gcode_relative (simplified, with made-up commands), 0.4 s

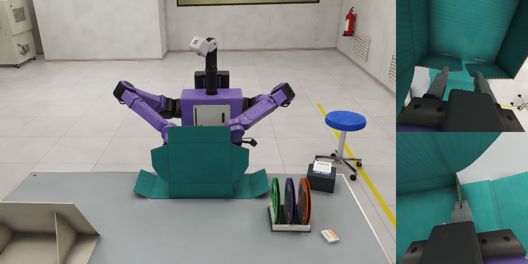R 539 -185 867, 56 1 -83, 3 -100 0, 2. L 515 102 892, -5 0 -100, -100 -1 5, 56. Base. Camera 1929 35 1744, -90 -6 -42, -5 100 -3

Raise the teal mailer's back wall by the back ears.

T1 G91 G1 X0.0 Y-0.5 Z-0.3 A0.0 B0.0 C0.0 S18.9
T2 G91 G1 X0.6 Y-0.5 Z-0.8 A0.0 B0.0 C0.0 S55.8
